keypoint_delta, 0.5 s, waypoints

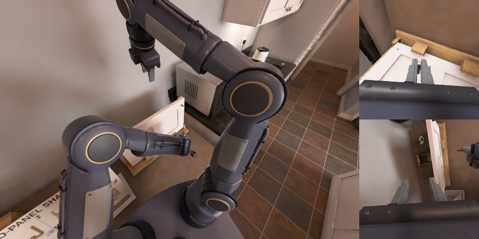R -123 235 444, -13 93 33, 56 35 -75, 42. L -8 622 373, -8 81 58, -68 39 -63, 7. Base. Head -29 49. Camera 1597, 0 75 66, 100 0 0

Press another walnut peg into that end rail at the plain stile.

R500500500 L563587596512484524501484516 B500500501 E500500
